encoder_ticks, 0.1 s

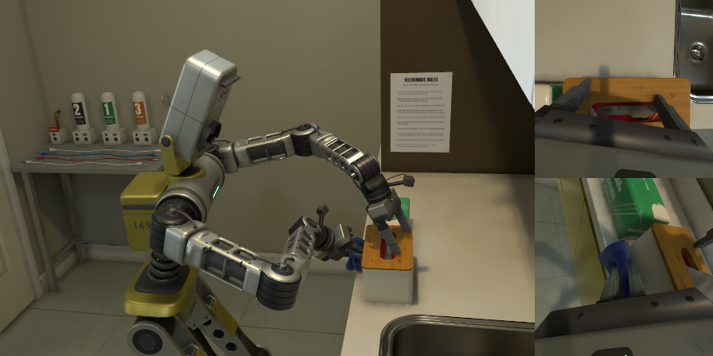R joints 76 29 -93 115 -153 55 13, 476 44 44, 63 51 -59, 75 -19 64, 15. L joints 100 9 -96 70 -98 71 46, 592 -15 118, 42 -13 -90, -30 -95 -1, 110. Torso joints 362. Base. Camera 471 -1415 881, -14 91 -38, 99 12 -8
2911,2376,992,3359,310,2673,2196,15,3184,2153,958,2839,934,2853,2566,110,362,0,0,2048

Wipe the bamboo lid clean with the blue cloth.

2908,2472,992,3415,315,2640,2170,9,3181,2154,959,2838,937,2851,2564,110,362,0,0,2048
